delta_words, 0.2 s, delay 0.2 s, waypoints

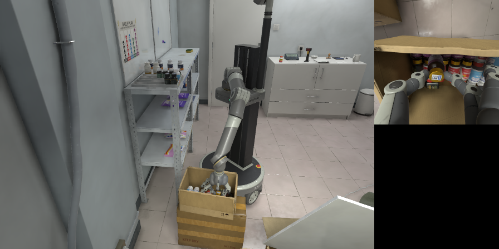R 176 1064 1103, 3 100 9, -97 1 26, 31, tips 0 -29 176, 30 111 167, 0 26 178, -30 113 166. Base. Camera 1577, -1 46 89, 100 3 0

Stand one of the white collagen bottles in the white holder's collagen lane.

R left 4 up 92 near 15 tipaway 1 close 15t500503499i500499501m500497500r500497501 B500500500
